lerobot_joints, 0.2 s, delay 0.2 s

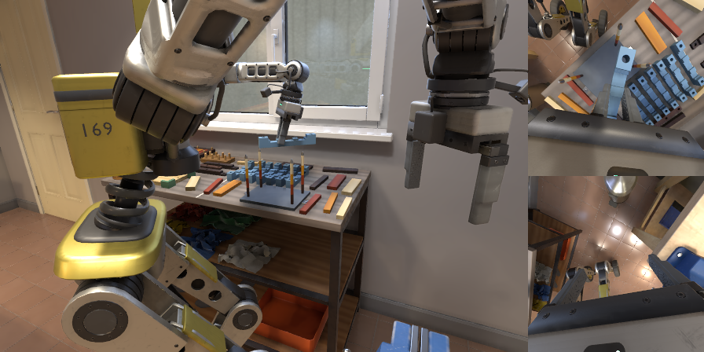R joints -33 131 29 112 -61 68 -141, 398 -284 231, 0 0 -100, 0 -100 0, 110. L joints 100 71 -99 114 -77 101 -139, 335 319 187, -26 2 -97, 5 100 1, 21. Torso joints 302. Base. Camera 86 -614 402, 19 93 -33, 98 -21 -4
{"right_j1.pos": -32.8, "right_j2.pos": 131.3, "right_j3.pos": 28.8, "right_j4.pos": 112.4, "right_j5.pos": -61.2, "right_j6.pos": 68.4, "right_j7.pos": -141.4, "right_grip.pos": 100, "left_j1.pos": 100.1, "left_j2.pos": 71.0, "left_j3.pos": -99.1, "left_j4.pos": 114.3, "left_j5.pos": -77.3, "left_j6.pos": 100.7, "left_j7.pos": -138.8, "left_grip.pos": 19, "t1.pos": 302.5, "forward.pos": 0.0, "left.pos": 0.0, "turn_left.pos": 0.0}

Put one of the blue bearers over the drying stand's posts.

{"right_j1.pos": -32.8, "right_j2.pos": 131.2, "right_j3.pos": 28.8, "right_j4.pos": 112.3, "right_j5.pos": -61.2, "right_j6.pos": 68.4, "right_j7.pos": -141.4, "right_grip.pos": 100, "left_j1.pos": 100.2, "left_j2.pos": 71.2, "left_j3.pos": -97.3, "left_j4.pos": 124.3, "left_j5.pos": -77.4, "left_j6.pos": 102.7, "left_j7.pos": -145.6, "left_grip.pos": 0, "t1.pos": 302.8, "forward.pos": -0.3, "left.pos": -0.1, "turn_left.pos": 0.0}
